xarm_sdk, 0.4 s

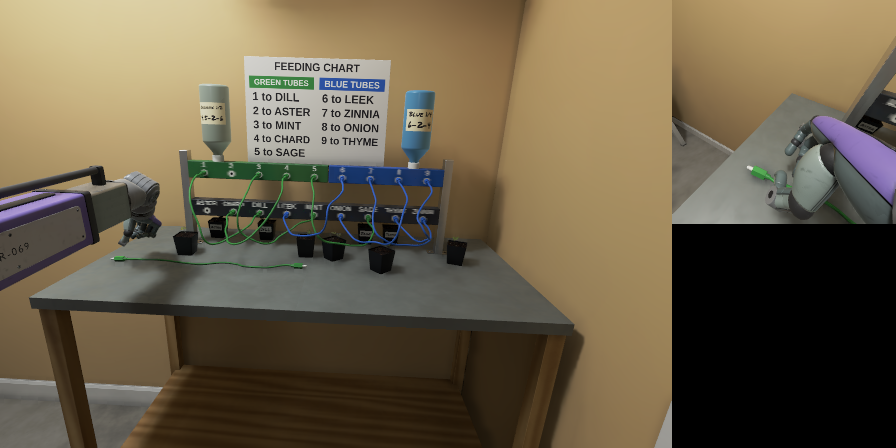R 636 353 58, -21 39 -90, 88 47 0, 9, tips 17 28 105, 18 67 105, 7 36 87, -9 31 78, -18 32 70. Base. Camera 27 -548 402, 88 39 -28, 42 -91 3
arm.set_servo_cartesian([635.8, 353.5, 57.6, -179.8, -26.1, 118.0])
arm.set_gripper_position(80)
arm.move_thumb(17.5, 27.9, 104.5)
arm.move_index(17.5, 67.4, 105.2)
arm.move_middle(6.5, 36.0, 86.5)
arm.move_ring(-9.0, 31.2, 78.2)
arm.move_little(-18.0, 31.9, 69.8)
base.move(0.0, 0.0, 0.0)

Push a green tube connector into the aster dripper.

arm.set_servo_cartesian([634.0, 356.9, 51.5, -179.9, -26.2, 118.1])
arm.set_gripper_position(77)
arm.move_index(17.7, 67.2, 104.6)
arm.move_middle(6.2, 35.8, 86.3)
arm.move_ring(-9.1, 30.9, 77.3)
arm.move_little(-17.5, 31.8, 70.1)
base.move(0.1, 0.1, 0.0)
